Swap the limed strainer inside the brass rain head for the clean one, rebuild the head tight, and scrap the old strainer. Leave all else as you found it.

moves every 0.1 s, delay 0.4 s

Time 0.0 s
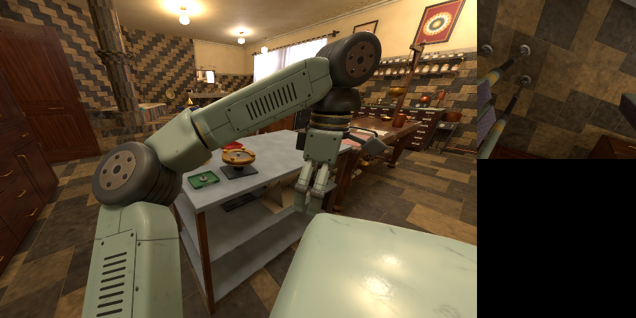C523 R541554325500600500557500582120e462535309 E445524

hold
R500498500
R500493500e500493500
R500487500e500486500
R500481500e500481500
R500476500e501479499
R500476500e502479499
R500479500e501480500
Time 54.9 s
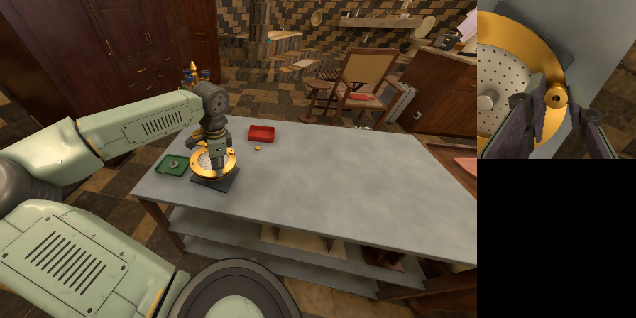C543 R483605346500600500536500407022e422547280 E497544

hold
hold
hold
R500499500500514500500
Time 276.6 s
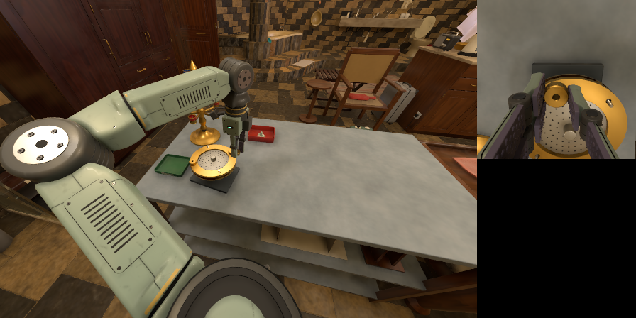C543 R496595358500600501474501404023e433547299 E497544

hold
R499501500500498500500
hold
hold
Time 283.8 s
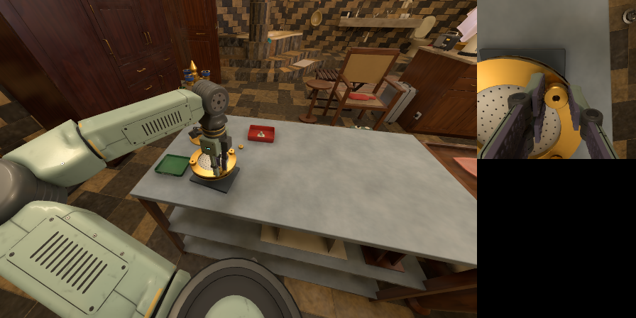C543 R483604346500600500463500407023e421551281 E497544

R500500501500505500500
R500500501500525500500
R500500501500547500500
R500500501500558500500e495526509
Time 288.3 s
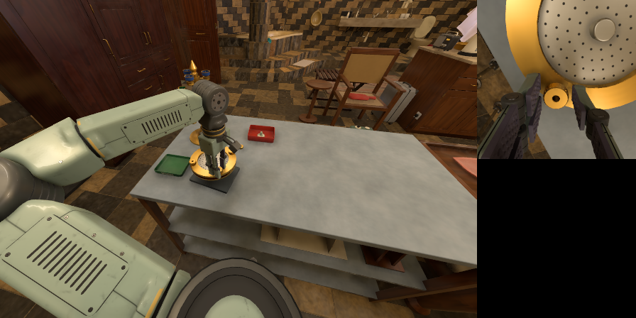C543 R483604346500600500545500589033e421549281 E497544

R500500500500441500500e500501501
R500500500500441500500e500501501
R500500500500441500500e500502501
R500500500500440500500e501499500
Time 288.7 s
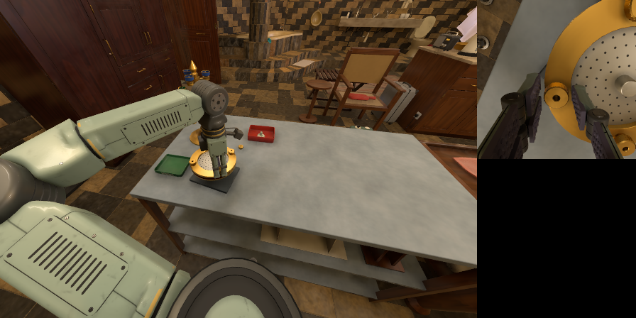C543 R483604346500600500458500591033e421550281 E497544

R500500500500441500500e501498500
R500500500500440500500e501496499
R500500500500441500500e500502501
R500500500500441500500e501500501
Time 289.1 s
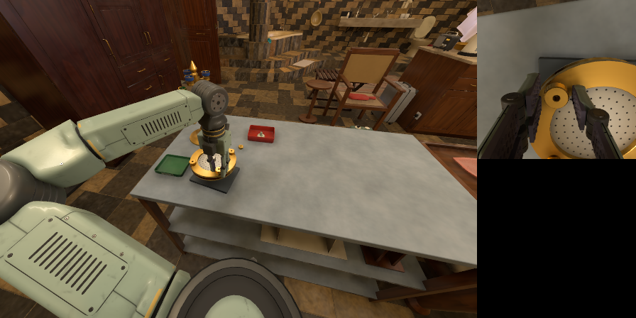C543 R483604346500600500403500524033e421551281 E497544

R500500500500445500467e500503502
R500500500500465500500e499504502
R500500500500488500500
R500500500
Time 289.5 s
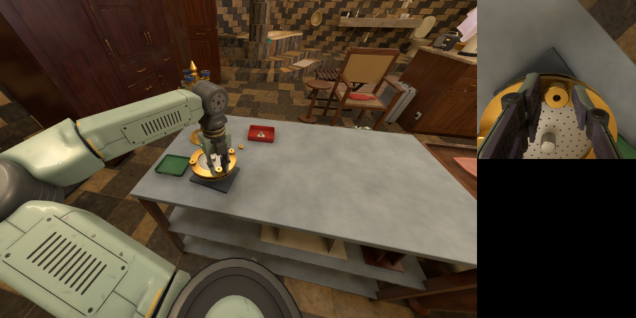C543 R483604346500600500420500440033e421550281 E497544

hold
hold
hold
hold
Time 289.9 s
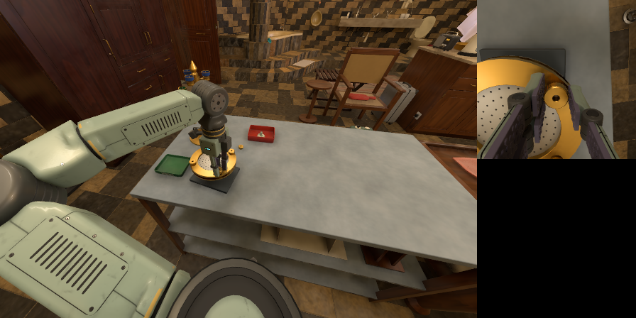C543 R483604346500600500462500407024e421551281 E497544

R500500501500504500500
R500500501500525500500
R500500501500548500500
R500500501500558500500
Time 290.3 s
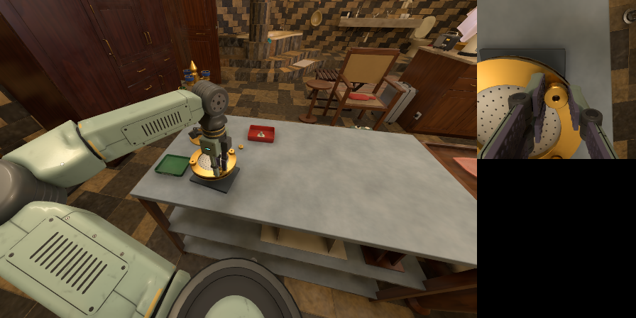C543 R483604346500600500462500407023e421551281 E497544

R501500500500558500500e497515505
R501500500500560500500e499508503
R501500500500561500500e500500500
R500500500500561500500e500501500
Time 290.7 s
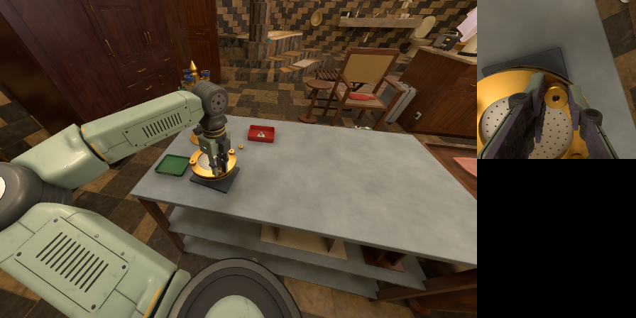C543 R483604346500600500431500428023e420555283 E497544

R500500500500559500500e500500500
R500500500500560500500e500501501
R501499500500560500500e500499500
R500499500500560500500e500501500
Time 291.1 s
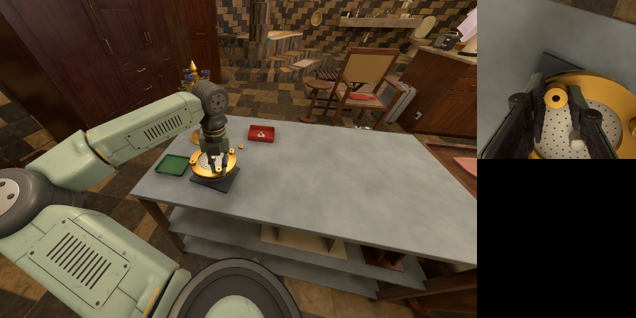C543 R483604346500600500400500508023e420558284 E497544

R500499500500558500500e500499499
R500499500500558500500e500500500
R500499500500559500500e501499501
R500499500500560500500e500501501
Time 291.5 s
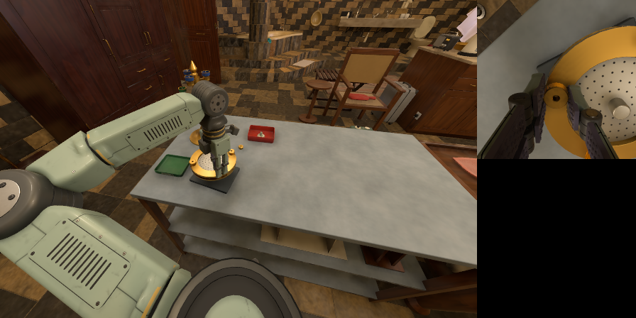C543 R483604346500600500445500583023e419559284 E497544

R500499500500559500500e502497501
R500499500500559500500e501500501
R500499500500559500500e501499501
R500499500500559500500e501500502
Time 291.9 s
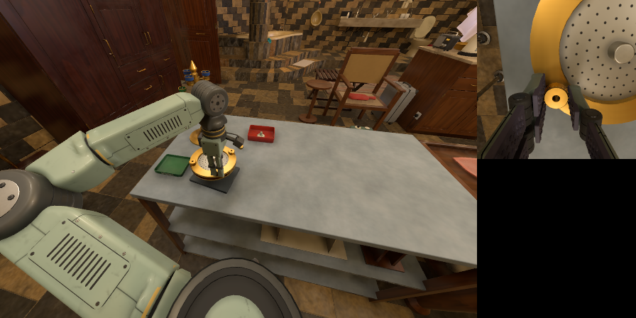C543 R483604346500600500530500595023e419559284 E497544

R500499500500560500500
R500499500500560500500e501502502
R500499500500556500500
R500499501500534500500e500503502
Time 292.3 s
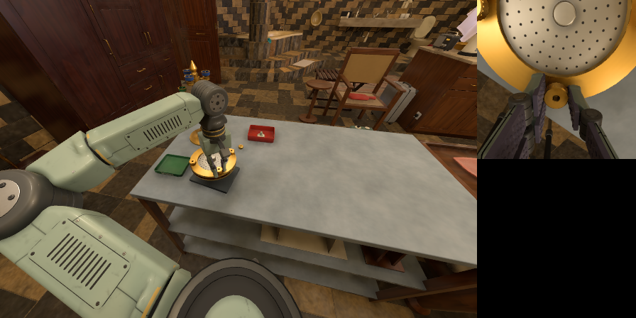C543 R483604346500600500593500536023e419559284 E497544

R500499501500511500500
hold
hold
R500499501500500500510
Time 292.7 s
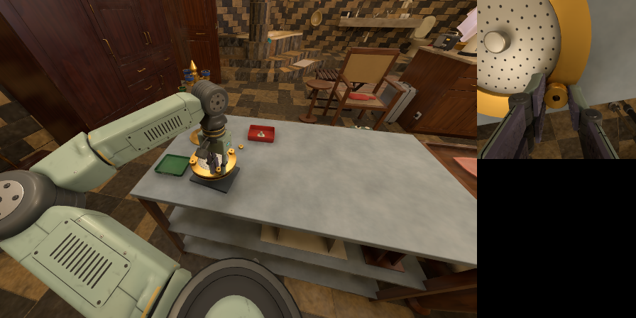C543 R483604346500600500587500451023e419561285 E497544

hold
hold
hold
R500500499500495500500
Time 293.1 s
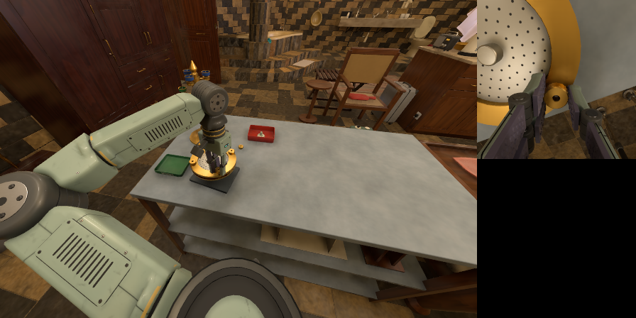C543 R483604346500600499582500442023e419562285 E497544

R500500499500474500500
R500501500500453500500
R500501500500443500500
R500500500500442500500e505474490
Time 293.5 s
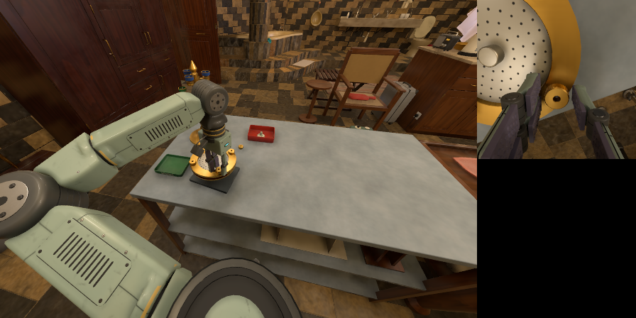C543 R483604346500600500582500442033e419562286 E497544

R500500500500441500500
R500500500500441500500e502491496
R500500500500441500500e499503501
R500500500500441500500e499502500
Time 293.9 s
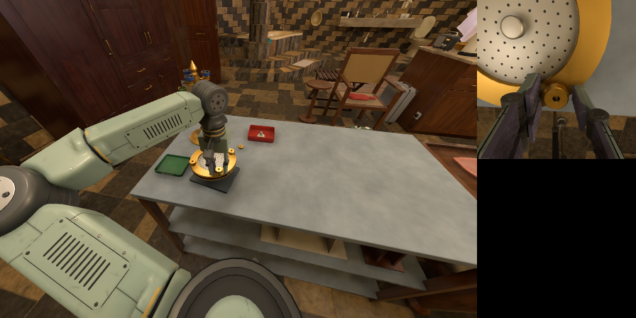C543 R483604346500600500600500498033e420556283 E497544

R500500500500441500500e499503501
R500500500500441500500e500499499
R500500500500442500500e500502501
R500500500500441500500e501497499
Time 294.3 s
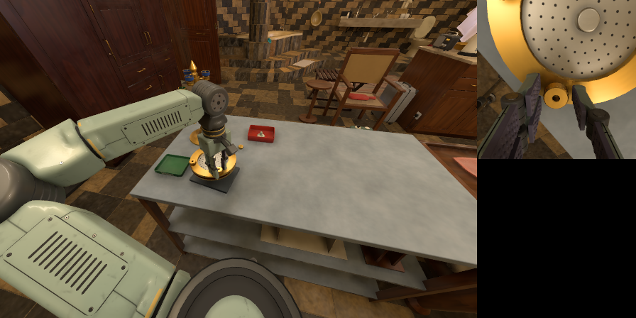C543 R483604346500600500564500577033e421550281 E497544

R500500500500441500500e500500500
R500499500500440500500e500499499
R500500500500441500500e500500500
R500500500500442501500e500502502
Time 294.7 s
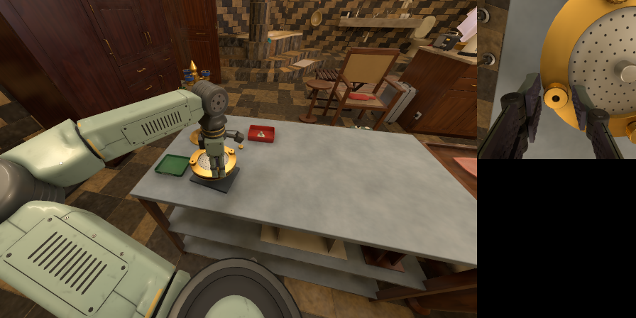C543 R483604346500600500480500598033e421550281 E497544

R500500500500442500500e500500500
R500500500500441500500e499502500
R500500500500441500500e501497499
R500500500500442500500e500499499
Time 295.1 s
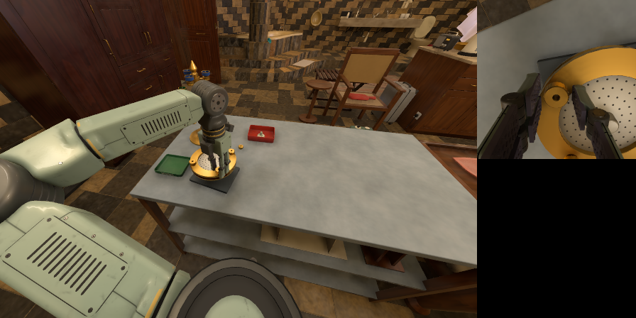C543 R483604346500600500411500545033e421550281 E497544

R500500500500440500500e501498500
R500500500500444500467e499503501
R500500500500466500500
hold
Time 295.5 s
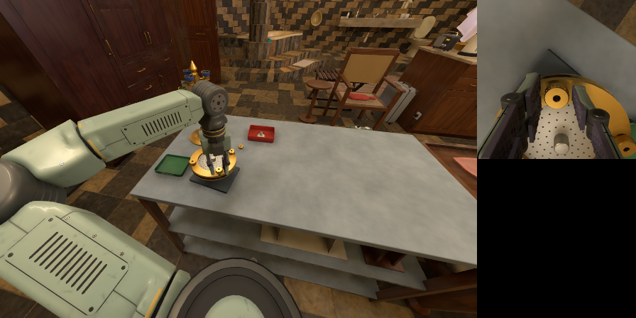C543 R483604346500600500409500459033e421550281 E497544

hold
R500500500500500500500
hold
hold
